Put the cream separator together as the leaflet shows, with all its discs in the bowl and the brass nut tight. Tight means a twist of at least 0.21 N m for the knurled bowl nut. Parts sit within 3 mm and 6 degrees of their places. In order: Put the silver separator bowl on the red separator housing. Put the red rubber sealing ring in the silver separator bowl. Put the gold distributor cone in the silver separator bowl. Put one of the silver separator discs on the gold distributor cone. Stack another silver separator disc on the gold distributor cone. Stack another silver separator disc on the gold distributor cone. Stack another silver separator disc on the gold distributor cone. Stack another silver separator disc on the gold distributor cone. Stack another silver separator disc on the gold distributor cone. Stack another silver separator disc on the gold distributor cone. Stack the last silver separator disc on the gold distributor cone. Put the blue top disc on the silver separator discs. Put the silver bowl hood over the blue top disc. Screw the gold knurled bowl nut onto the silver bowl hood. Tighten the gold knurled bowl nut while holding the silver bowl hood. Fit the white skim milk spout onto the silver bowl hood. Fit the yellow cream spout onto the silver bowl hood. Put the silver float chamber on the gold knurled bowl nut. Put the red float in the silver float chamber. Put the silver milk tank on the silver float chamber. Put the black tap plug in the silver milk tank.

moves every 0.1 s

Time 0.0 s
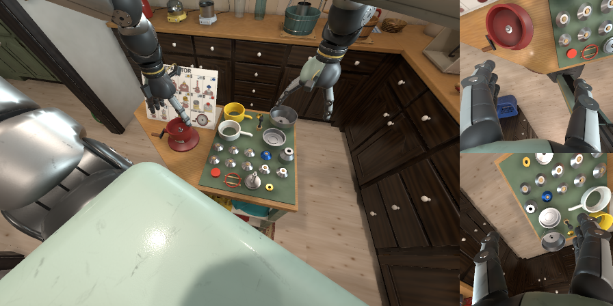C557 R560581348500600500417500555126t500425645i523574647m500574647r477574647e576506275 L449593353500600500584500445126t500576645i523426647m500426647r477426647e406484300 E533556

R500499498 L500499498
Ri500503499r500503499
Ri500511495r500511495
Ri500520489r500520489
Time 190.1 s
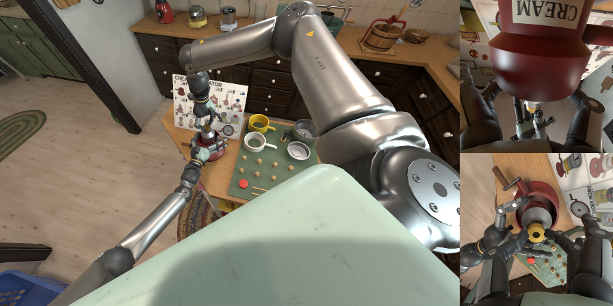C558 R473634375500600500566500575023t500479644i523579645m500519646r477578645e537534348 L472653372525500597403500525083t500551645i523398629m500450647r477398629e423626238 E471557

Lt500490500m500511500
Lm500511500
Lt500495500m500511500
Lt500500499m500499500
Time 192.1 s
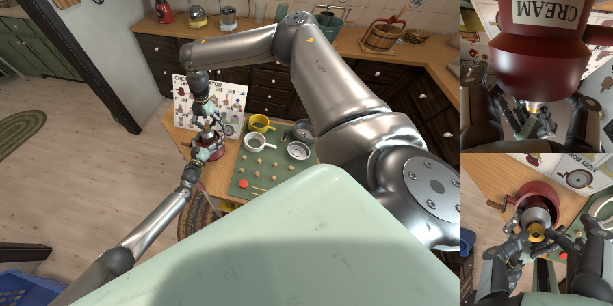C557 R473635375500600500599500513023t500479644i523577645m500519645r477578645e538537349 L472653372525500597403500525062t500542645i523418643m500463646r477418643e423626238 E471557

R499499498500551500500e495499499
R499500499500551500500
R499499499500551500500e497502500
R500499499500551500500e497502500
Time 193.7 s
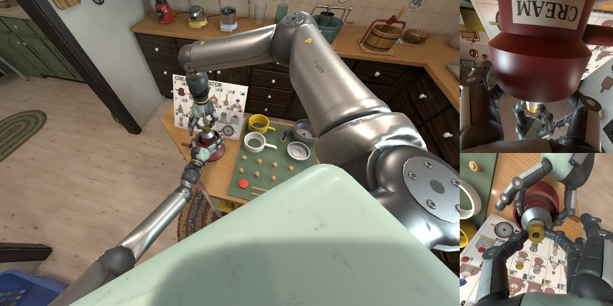C557 R473635375500600500402500480023t500479644i523577645m500519645r477578645e537537349 L472653372525500597403500525062t500543645i523423645m500463646r477423645e423626238 E471557

R500499499500551500500e498504500
R500500499500551500500e496499499
R500499499500551500500
R500499499500551500500e498501500
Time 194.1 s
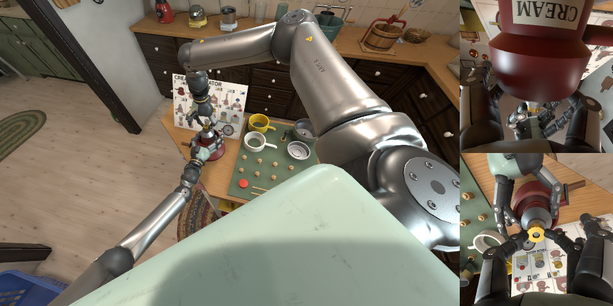C557 R473634375500600500416500554023t500479644i523577645m500519646r477578645e537537349 L472652372525500597403500525062t500542645i523423645m500463646r477423645e422626238 E471557

R501499499500552500500
R500499499500550500500
R500499499500541500500e500509501
R500499499500530500500
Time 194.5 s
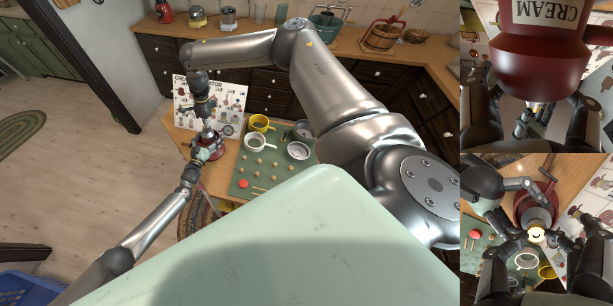C557 R473635375500600500472500596023t500479644i523577645m500519646r477578645e538540349 L472653372525500597403500525062t500542645i523423645m500463646r477423645e423626238 E471557

R500499498500517500500
hold
hold
Rt500517494m500474488
R500499499t500506498m500490497
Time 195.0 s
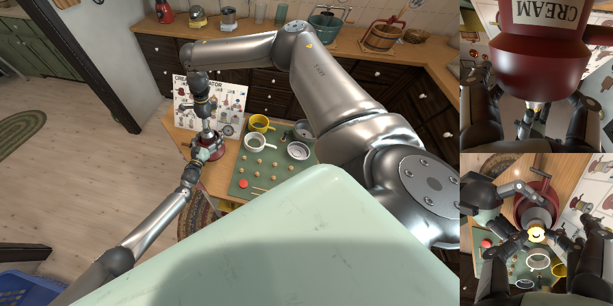C557 R473635375499600500486500599024t500478644i523577645m500520646r477578645e538542349 L472653372525500597403500525062t500542645i523423645m500463646r477423645e423626238 E471557

Rt500499500m500500501
Rm500501500
R500500499
Rt500499500m500500499
R500500499500499499500t500497500i500503499m500503500r500503499e495497499
R500499499500497500500t500494500i500510495m500506500r500510495e494492498
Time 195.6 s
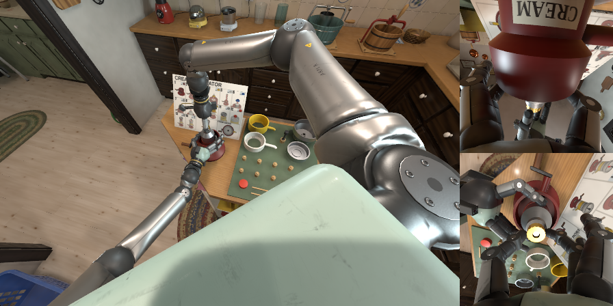C557 R473635375500600500485500599030t500475644i523579644m500523646r477580645e538541349 L472653372525500597403500525062t500542645i523423645m500463646r477423645e423626238 E471557

R499499499500488500500i500514493r500514492e494490498
R500499498500476500500t500497500i500514492r500513492
R500499499500464500500i500512492r500511492
R501500499500455500500i500511492r500510492e495491498
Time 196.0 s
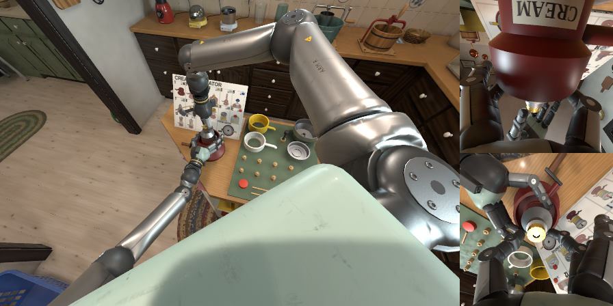C557 R473635375500600500446500584038t500471644i523595635m500527646r477595635e537537349 L472653372525500597403500525062t500542645i523423645m500463646r477423645e422626238 E471557

R500499499500451500500i500508494r500508493
R499499498500450500500i500505496
R499499499500449500500
R500499499500450500500r500502499
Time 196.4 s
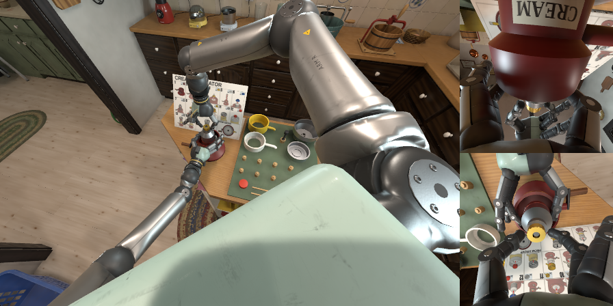C557 R473635375500600500403500523038t500471644i523602630m500527646r477602630e535532348 L472653372525500597403500525062t500542645i523423645m500463646r477423645e423626238 E471557

R500499499500449500500
R500499499500450500500
R500499499500450500500e497499499
R500499499500450500500e500505501
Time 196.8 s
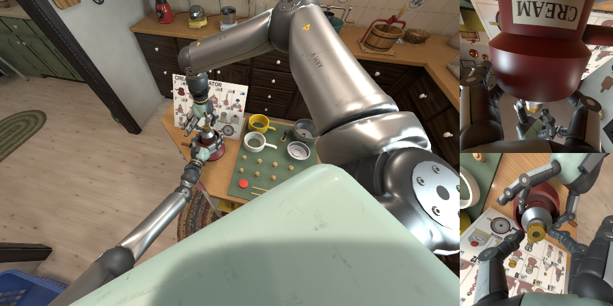C557 R473635375500600500414500450038t500471644i523602630m500527646r477603629e534529347 L472653372525500597403500525062t500542645i523423645m500463646r477423645e423626238 E471557

R501500499500450500500
R500499499500450500500e498501500
R499498498500449500500
R500500499500450500500e498502500
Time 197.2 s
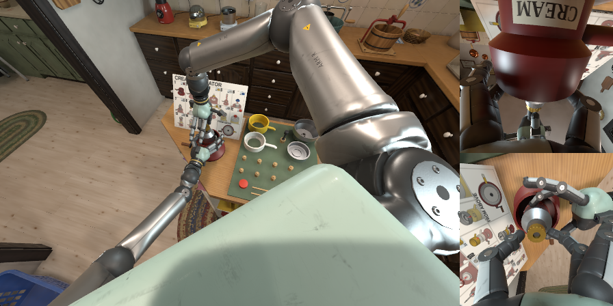C557 R473635375500600500472500404038t500471644i523602630m500527646r477603629e534529347 L472653372525500597403500525062t500542645i523423645m500463646r477423645e423626238 E471557

R500499499500450500500
R501500499500449500500e498502500
R499499499500450500500e498502500
R500499499500450500500e499505501
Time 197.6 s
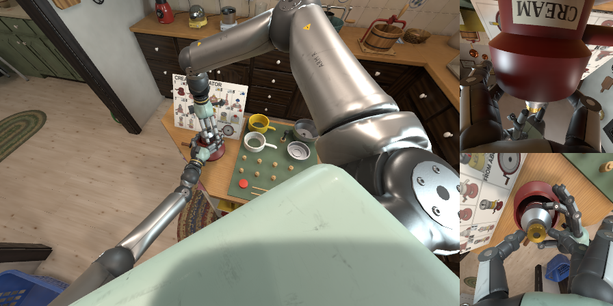C557 R473635375500600500546500411038t500471644i523602630m500527646r477603629e534529347 L472653372525500597403500525062t500542645i523423645m500463646r477423645e423626238 E471557

R500499499500449500500e500504501
R500500498500450500500
R499499499500450500500e497499499
R500499499500450500500e499502500
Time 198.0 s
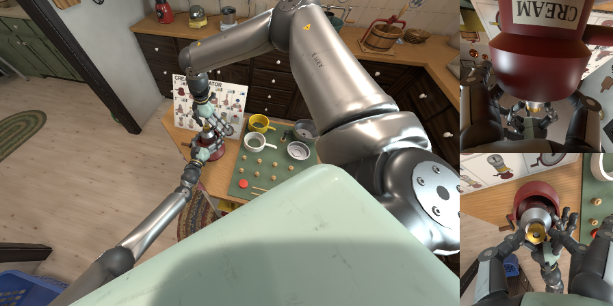C557 R473635375500600500595500468038t500471644i523602630m500527646r477603629e534529347 L472653372525500597403500525062t500542645i523423645m500463646r477423645e423626238 E471557

R500499499500450500500e501504501
R500499499500450500500
R500499499500450500500e498502500
R499499498500450500500e500505501
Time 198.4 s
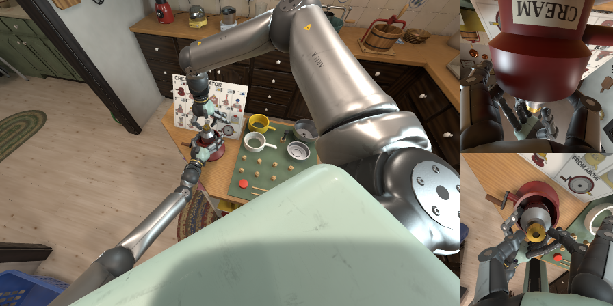C557 R473635375500600500591500541038t500471644i523602630m500527646r477603629e534529347 L472653372525500597403500525062t500542645i523423645m500463646r477423645e423626238 E471557

R500500498500450500500
R500499499500451500500
R500499499500459500500
R500499499500470500500
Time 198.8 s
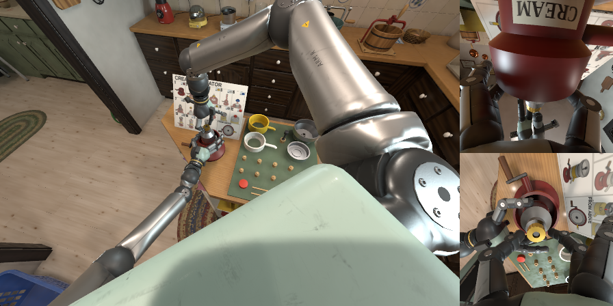C557 R473635375500600500546500589038t500471644i523602630m500527646r477603629e533527346 L472653372525500597403500525062t500542645i523423645m500463646r477423645e423626238 E471557

R500499499500484500500
R500499499500495500500
hold
R500499499500500500500
hold
Rt500501500m500499500
R499499499t500504500m500496500
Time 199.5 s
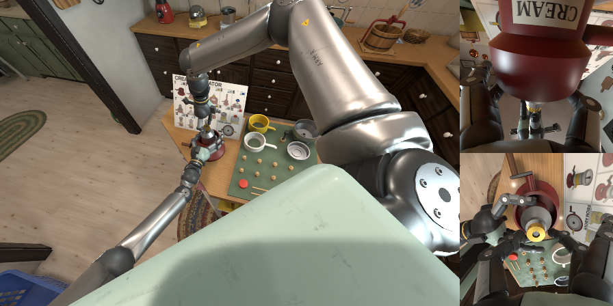C557 R473635375500600500537500593038t500471644i523602630m500527646r477603629e533526346 L472653372525500597403500525062t500542645i523423645m500463646r477423645e423626238 E471557

hold
Rt500504500m500496500
Rt500504501m500496501
Rt500504501m500496501
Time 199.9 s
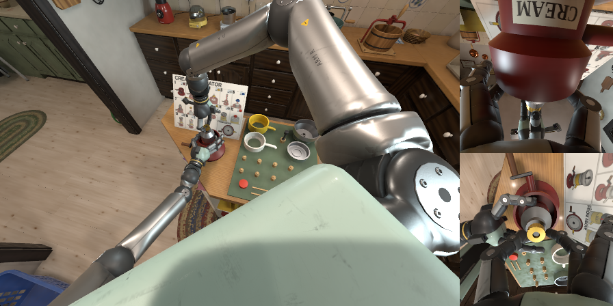C557 R473635375500600500537500593030t500475645i523602630m500523646r477603629e533526346 L472653372525500597403500525062t500542645i523423645m500463646r477423645e423626238 E471557

Rt500499500m500496500
Rt500505498m500492497r500499501
Rt500514495i500497502m500479492r500497503
Rt500523491i500494505m500468484r500494505
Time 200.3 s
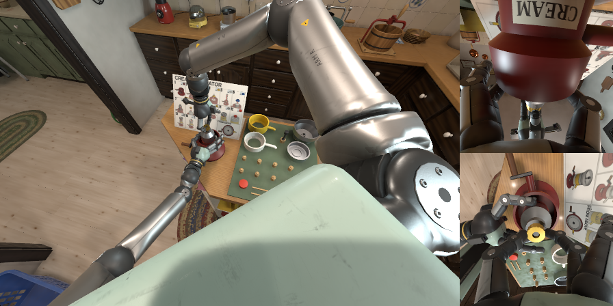C557 R473635375500600500537500593025t500477645i523600631m500520646r477601631e533526346 L472653372525500597403500525062t500542645i523423645m500463646r477423645e423626238 E471557

Rt500524490i500494505m500466483r500493506
Rt500524490i500494505m500466483r500493505
R500499499i500494505r500494505
R500499499500501500500i500493505r500493505
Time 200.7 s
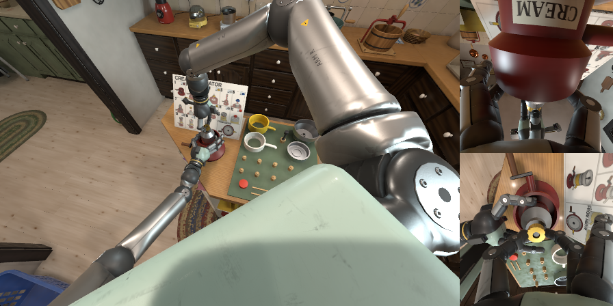C557 R473635375500600500537500593024t500478644i523593637m500520646r477593637e533526346 L472653372525500597403500525062t500542645i523423645m500463646r477423645e423626238 E471557

Rr500493504
hold
R500499499500503500500i500497502r500496502
R500499499500513500500i500497502r500494503
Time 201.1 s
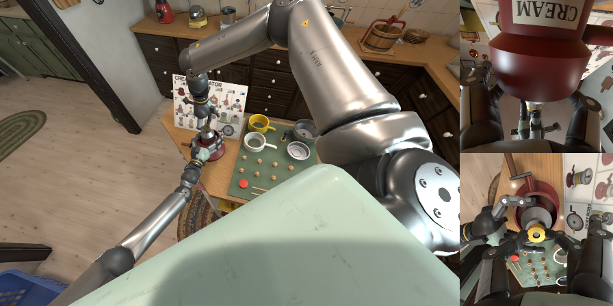C557 R473635375500600500542500591024t500478644i523588640m500520646r477586641e533527346 L472653372525500597403500525062t500542645i523423645m500463646r477423645e423626238 E471557

R500499499500525500500r500493503
R500499499500538500500
R500499499500548500500r500496502
R500499499500552500500
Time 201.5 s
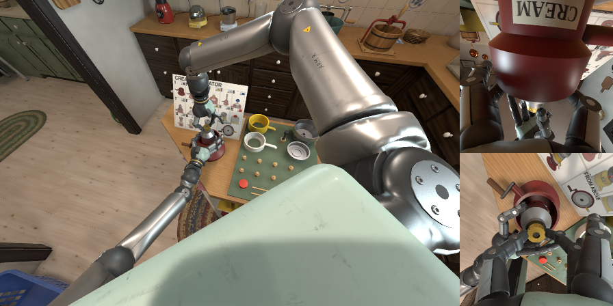C557 R473635375500600500586500550024t500478644i523586642m500520646r477579644e535531347 L472653372525500597403500525062t500542645i523423645m500463646r477423645e423626238 E471557

R499499499501553500500
R499499499501553500500
R499499499500553500500
R499499499500553500500
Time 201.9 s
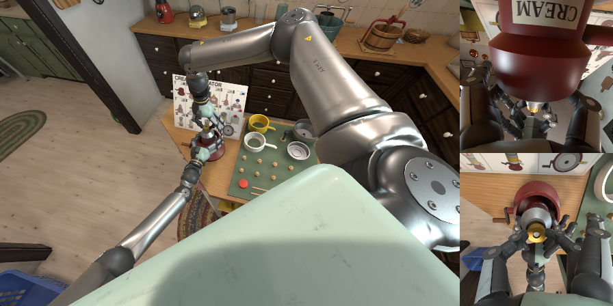C557 R473635375500600500596500473024t500478644i523586642m500520646r477578645e537536349 L472653372525500597403500525062t500542645i523423645m500463646r477423645e423626238 E471557

R500499499500554500500e497504500
R500499499500554500500
R499499499500553500500e498502500
R499499499500553500500e498502500
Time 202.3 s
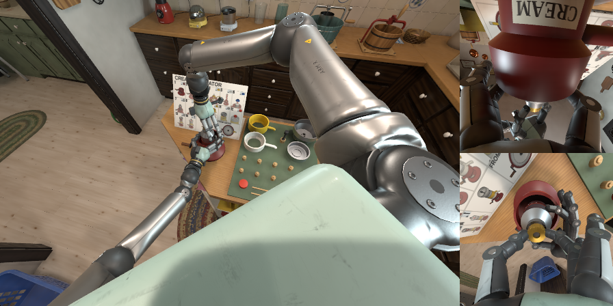C557 R473635375500600500547500412024t500478644i523586642m500520646r477578645e537538349 L472653372525500597403500525062t500542645i523423645m500463646r477423645e423626238 E471557

R499499499500553500500e495499499
R500499499500553500500
R500499499501553500500e496499499
R500499499500554500500
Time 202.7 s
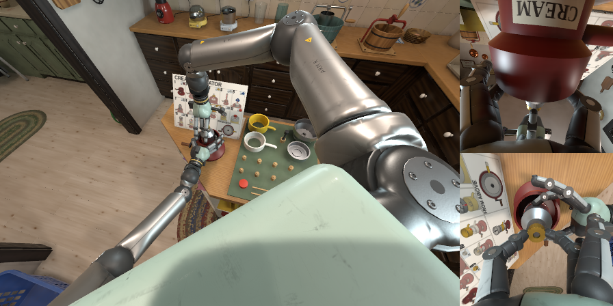C557 R473635375500600500469500405024t500478644i523586642m500520646r477578645e537537349 L472652372525500597403500525062t500543645i523423645m500463646r477423645e422625238 E471557

R499499499500553500500e497501500
R500499499500553500500e497502500
R500499499500553499500e495498499
R500499499500553499500e496499499
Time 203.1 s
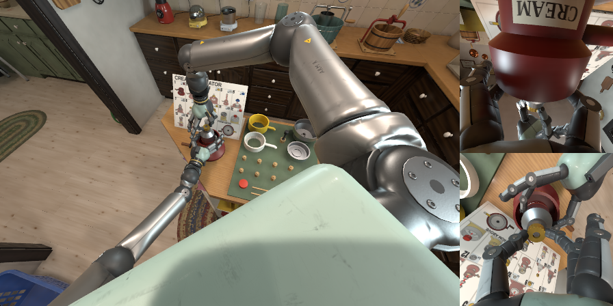C557 R473635375500600500410500455024t500478644i523586642m500520646r477578645e537538349 L472653372525500597403500525062t500542645i523423645m500463646r477423645e422626238 E471557

R499499499500553500500e496498499
R500499499500554500500
R500499499501553500500e498501500
R500499499501553500500e499501500
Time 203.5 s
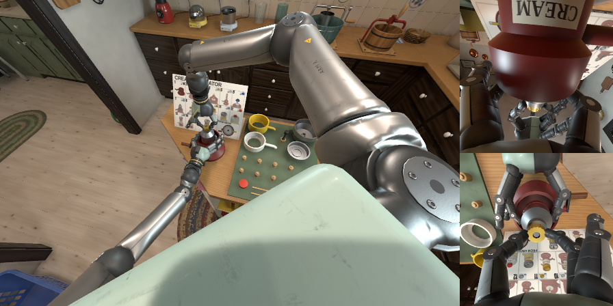C557 R473635375500600500406500533024t500478644i523586642m500520646r477578645e537538349 L472653372525500597403500525062t500542645i523423645m500463646r477423645e422626238 E471557

R500499498500554500500e498501500
R500499499500554500500
R499499499500551500500e498504500
R500499499500543500500e496498499
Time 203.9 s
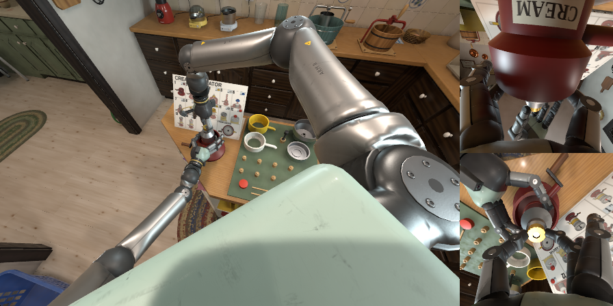C557 R473636375500600500456500590024t500478644i523586642m500520646r477578645e537539349 L472653372525500597403500525062t500542645i523423645m500463646r477423645e423626238 E471557

R500499499500532500500
R500499499500518500500
R500499499
hold
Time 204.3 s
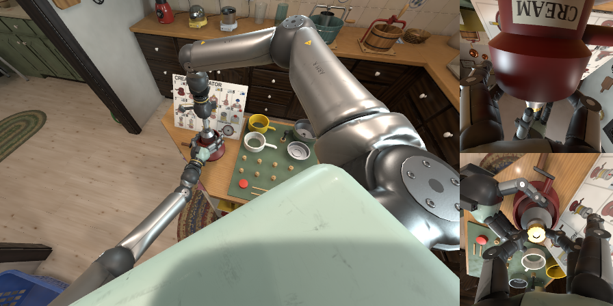C557 R473635375500600500478500597024t500478644i523586642m500520646r477578645e537539349 L472653372525500597403500525062t500542645i523423645m500463646r477423645e423626238 E471557

hold
Rt500512496m500481493
Rt500499500m500499500
Rm500501500
hold
Rt500500499
R500499499500499500500m500501500
Rt500496500i500501499m500505500r500502499
